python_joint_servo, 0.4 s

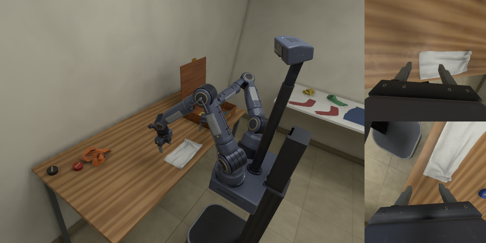R joints 32 49 68 123 -71 72 -48, 372 -115 142, 8 0 -100, 81 58 7, 70. L joints -23 40 -38 100 -155 -48 -24, 478 191 122, 0 -26 -97, 1 -97 26, 70. Torso joints 592. Base. Camera -139 1032 1006, 44 -71 -55, -81 -58 11
right.servo_j([0.557, 0.847, 1.189, 2.146, -1.240, 1.248, -0.844])
right.gripper.move(0.070)
left.servo_j([-0.401, 0.705, -0.658, 1.739, -2.707, -0.841, -0.413])
left.gripper.move(0.070)
torso.move(0.592)
base.move(0.000, 0.000, 0.000)

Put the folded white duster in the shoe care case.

right.servo_j([0.552, 0.851, 1.184, 2.156, -1.252, 1.229, -0.694])
left.servo_j([-0.438, 0.723, -0.693, 1.740, -2.685, -0.842, -0.411])
